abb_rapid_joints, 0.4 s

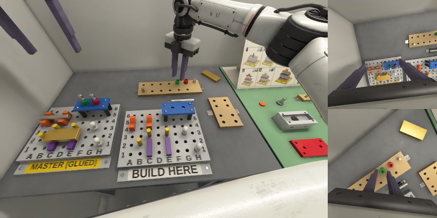R joints 97 22 -93 58 -84 94 -92, 596 -181 912, 0 0 -100, -79 -61 1, 33. L joints 124 23 -113 53 120 -102 19, 567 226 1090, 1 -1 -100, -14 -99 1, 121. Torso joints 291. Base. Head -12 51. Camera 144 -16 1254, 61 -13 -78, -21 -98 0
T_ROB_R: MoveAbsJ [97.1,22.1,-92.7,58.0,-84.5,93.8,-91.7], vmax, fine, tool0;
T_ROB_R: g_MoveTo 32.9;
T_ROB_L: MoveAbsJ [124.1,22.7,-112.9,52.5,120.0,-101.8,18.7], vmax, fine, tool0;
T_ROB_L: g_MoveTo 121.4;
Set_torso [291.0];
Set_base [0.0,0.0,0.0];
Set_head [-12.0,51.2];

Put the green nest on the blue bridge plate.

T_ROB_R: MoveAbsJ [96.5,22.0,-92.9,58.0,-84.9,92.9,-91.5], vmax, fine, tool0;
T_ROB_L: MoveAbsJ [123.5,22.3,-113.0,50.7,119.3,-102.6,17.4], vmax, fine, tool0;
